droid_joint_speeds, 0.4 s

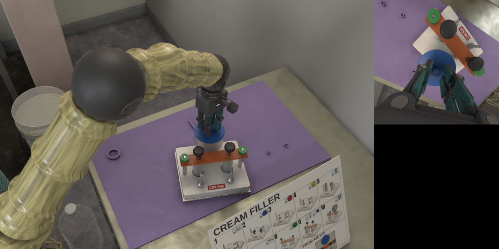R joints 154 19 3 105 -24 -50 113, 708 -339 180, 0 0 -100, -97 23 0, 28. Torso joints 521. Base. Camera 43 -760 1132, 51 39 -77, 61 -79 0

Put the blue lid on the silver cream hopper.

[0.10, -0.10, 0.14, -0.09, 0.10, -0.21, 0.07, 0.40, 0.002, 0.000, 0.000, 0.000]
